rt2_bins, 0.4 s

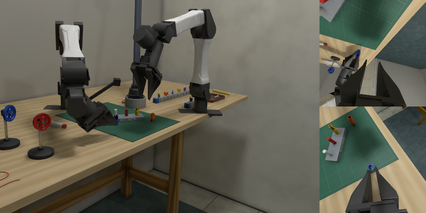R 390 -78 853, -33 51 -80, 85 53 -1, 15. L 332 31 931, 50 -28 -82, 51 86 2, 31. Camera 1384 -18 1186, -96 9 -27, 8 100 5

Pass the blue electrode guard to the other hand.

0 72 152 154 144 139 146 211 90 114 136 126 124 108 150
